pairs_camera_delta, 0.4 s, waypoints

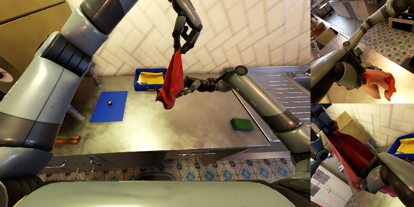R 107 -50 451, -76 58 -29, -64 -58 50, 0, tips 17 37 124, 24 52 125, 6 53 125, -13 40 67. L 84 -183 360, -21 67 71, -94 -33 4, 0, tips 13 -39 124, 24 -49 124, 6 -49 125, -14 -43 56. Base. Head 0 52. Camera 1466, 0 -62 -78

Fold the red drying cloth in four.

R: position x=+0 y=+0 z=+0 thumb thumb_x=+2 thumb_y=+24 thumb_z=-8 index index_x=-1 index_y=-13 index_z=-5 middle middle_x=+0 middle_y=-12 middle_z=-5 ring ring_x=+0 ring_y=+0 ring_z=-3 | L: position x=+0 y=+0 z=+0 thumb thumb_x=+9 thumb_y=-32 thumb_z=-16 index index_x=-1 index_y=+15 index_z=-7 middle middle_x=+0 middle_y=+17 middle_z=-10 ring ring_x=+0 ring_y=+1 ring_z=+1 | base forward=+0 left=+0 turn_left=+0.0
